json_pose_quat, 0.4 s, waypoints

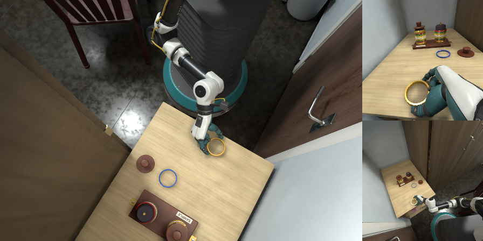R 453 -383 15, 68 14 -72, 20 -98 0, 45, tips 15 5 125, 15 86 126, 6 44 72, -10 40 63, -21 39 57. Base. Camera 516 -596 1080, -19 15 -97, 59 81 1
{"arm": {"position": [0.453, -0.383, 0.015], "rotation": [0.038, -0.923, -0.096, -0.371], "gripper": 0.045, "thumb": [0.015, 0.005, 0.125], "index": [0.015, 0.086, 0.126], "middle": [0.006, 0.044, 0.072], "ring": [-0.010, 0.040, 0.063], "little": [-0.021, 0.039, 0.057]}, "base": [0.000, 0.000, 0.000]}

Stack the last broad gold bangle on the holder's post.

{"arm": {"position": [0.453, -0.386, 0.029], "gripper": 0.030, "thumb": [0.015, 0.011, 0.125], "index": [0.016, 0.081, 0.126], "middle": [0.006, 0.044, 0.067], "ring": [-0.010, 0.041, 0.059], "little": [-0.021, 0.040, 0.054]}}
